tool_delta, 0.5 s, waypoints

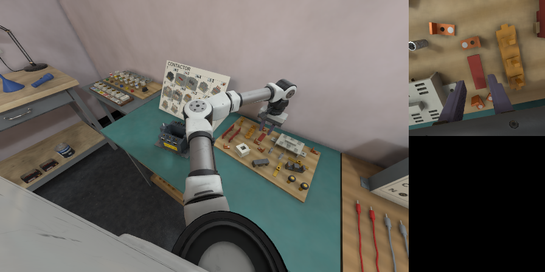R 309 488 493, 0 100 0, -75 0 66, 34. Base. Head 20 47. Camera 551, 0 73 68, 100 0 0

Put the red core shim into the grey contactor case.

R500500538 B500500500
